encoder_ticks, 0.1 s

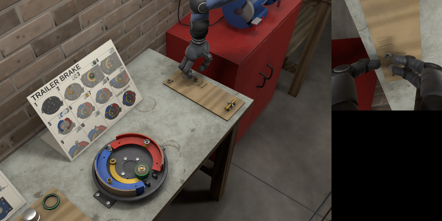R joints 83 59 -105 87 -69 -3 69, 758 -541 55, 0 0 -100, 65 76 0, 26, tips 0 -25 159, 15 23 160, -15 23 160. Torso joints 895. Base. Camera 519 645 1140, 21 -63 -74, -95 -30 -1
2998,2717,848,3034,1268,2017,2830,26,0,-25,159,15,23,160,-15,23,160,895,0,0,2048

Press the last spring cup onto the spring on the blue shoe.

2979,2713,848,3030,1285,2009,2829,26,0,-25,159,15,23,160,-15,23,160,895,0,0,2048
